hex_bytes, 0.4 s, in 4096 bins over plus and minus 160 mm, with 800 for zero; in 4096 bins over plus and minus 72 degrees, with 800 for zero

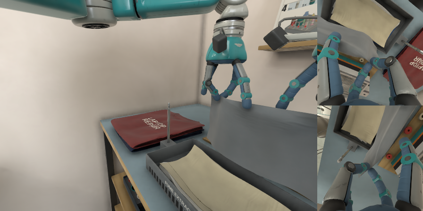R 240 68 181, 0 100 0, 97 0 25, 0, tips 0 -10 121, 75 0 122, 0 3 118, -80 0 121. L 147 69 340, 0 100 -1, -97 0 -24, 0, tips 0 9 121, 75 0 122, 0 -3 119, -75 0 122. Base. Head 39 15. Camera 271, 0 26 97, 100 0 0

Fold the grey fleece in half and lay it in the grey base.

99179B7FC800800800FFF800800800800800800800800800800800800670875800800800800FFF800800800800800800800800800800800800800800800800800
